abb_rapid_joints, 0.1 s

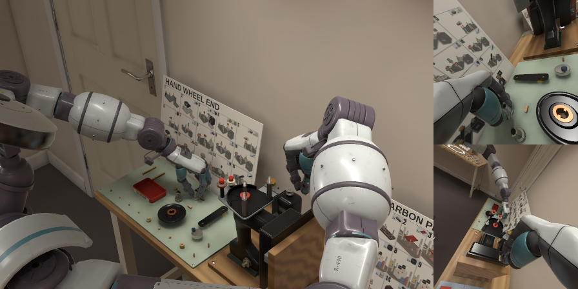R joints 122 60 -78 98 116 -78 -39, 697 -256 1135, -1 -4 -100, 20 98 -4, 0, tips 20 48 153, 25 68 155, 9 55 85. L joints 114 58 -110 99 86 -28 -3, 753 242 801, 3 -4 -100, -71 70 -5, 4, tips 20 -46 153, 34 -71 155, 9 -70 154. Torso joints 424. Base. Camera -111 -908 1948, 53 63 -56, 75 -67 -4
T_ROB_R: MoveAbsJ [121.7,59.7,-77.8,98.5,115.6,-77.7,-38.6], vmax, fine, tool0;
T_ROB_R: g_MoveTo 0.0;
T_ROB_R: Set_thumb [20.4,48.4,153.3];
T_ROB_R: Set_index [24.5,68.4,154.8];
T_ROB_R: Set_middle [8.6,55.0,84.6];
T_ROB_L: MoveAbsJ [114.1,57.7,-109.9,99.1,86.4,-27.5,-3.4], vmax, fine, tool0;
T_ROB_L: g_MoveTo 4.1;
T_ROB_L: Set_thumb [20.3,-45.7,153.1];
T_ROB_L: Set_index [34.2,-70.8,155.2];
T_ROB_L: Set_middle [8.8,-69.5,154.1];
Set_torso [423.8];
Set_base [0.0,0.0,0.0];

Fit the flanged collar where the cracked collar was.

T_ROB_R: Set_thumb [20.4,51.5,152.4];
T_ROB_R: Set_index [24.5,65.4,153.9];
T_ROB_R: Set_middle [8.6,55.0,84.1];
T_ROB_L: MoveAbsJ [114.3,57.7,-109.8,99.2,86.4,-27.7,-3.4], vmax, fine, tool0;
T_ROB_L: g_MoveTo 0.0;
T_ROB_L: Set_thumb [21.8,-56.8,149.6];
T_ROB_L: Set_index [32.6,-63.9,152.8];
T_ROB_L: Set_middle [8.6,-65.4,152.5];
Set_base [-0.2,0.1,0.0];
